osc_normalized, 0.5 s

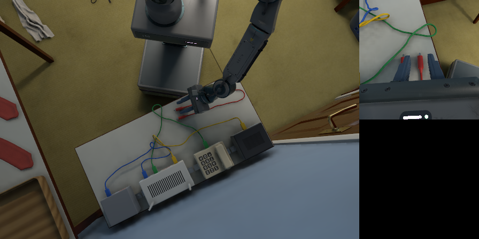R 453 132 894, 33 -67 -66, -90 -44 0, 33. Camera 629 155 1938, -12 -2 -99, -15 99 0

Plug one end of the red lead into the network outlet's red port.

[0.004, -0.032, -0.141, 0.012, 0.003, -0.001, 0.40]
